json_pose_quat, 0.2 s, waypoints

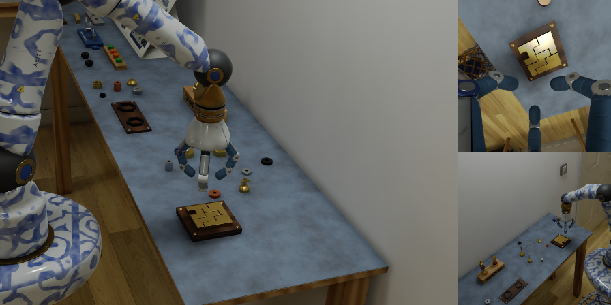R 442 73 124, 0 1 -100, 72 -70 0, 50, tips 0 -33 134, 28 16 134, -28 16 133. Base. Camera 194 -1118 881, 21 85 -49, 98 -19 8
{"arm": {"position": [0.442, 0.073, 0.124], "rotation": [0.003, -0.921, -0.389, -0.003], "gripper": 0.050, "thumb": [0.000, -0.033, 0.134], "index": [0.028, 0.016, 0.134], "middle": [-0.028, 0.016, 0.133]}, "base": [0.000, 0.000, 0.000]}

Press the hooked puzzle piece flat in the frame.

{"done": true}
